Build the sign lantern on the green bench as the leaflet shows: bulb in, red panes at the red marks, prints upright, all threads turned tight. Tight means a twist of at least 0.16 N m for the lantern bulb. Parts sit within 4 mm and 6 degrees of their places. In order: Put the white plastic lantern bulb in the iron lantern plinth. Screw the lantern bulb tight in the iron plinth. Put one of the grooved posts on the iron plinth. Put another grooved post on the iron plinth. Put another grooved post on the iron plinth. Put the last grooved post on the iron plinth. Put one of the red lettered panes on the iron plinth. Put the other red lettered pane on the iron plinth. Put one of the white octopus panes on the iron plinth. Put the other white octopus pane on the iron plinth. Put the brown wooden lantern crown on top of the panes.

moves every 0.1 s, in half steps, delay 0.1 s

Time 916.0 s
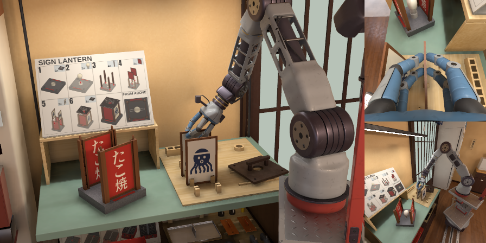C522 R501670631435574485476497597001t518492647i518509648m482509648r482492648e560546589

Rt500517492i500479488m500476487r500522487
Ri500479488r500523487
Rr500522488
hold
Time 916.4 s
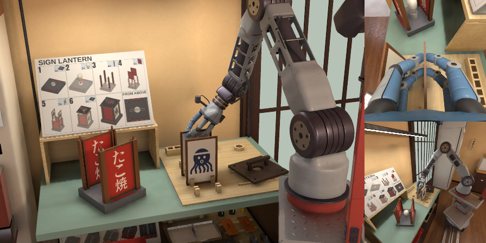C522 R501670631435574485476498597000t518493646i518507646m482507646r482493646e560546589

R500496500
R502476499
R501454497
R496444498503502501500
R490448495504506500500
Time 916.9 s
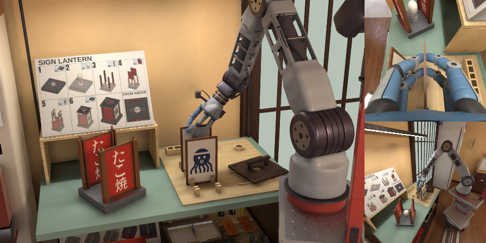C522 R501665631434574486476497597000t518493646i518507646m482507646r482493646e561543587

R472440489509516499500
R452430483514524500500
R433422476520528502500
R426420473520530502500
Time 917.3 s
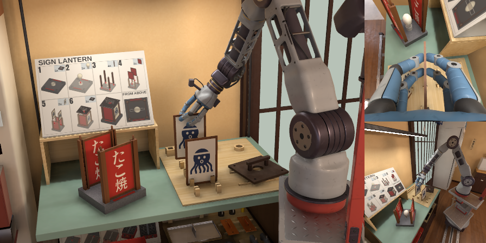C522 R495653629434575497486491599000t518493646i518507646m482507646r482493646e562534575

R423420468518532503500
R421422470516530506500
R417424467514530508500
R417426467512530507500
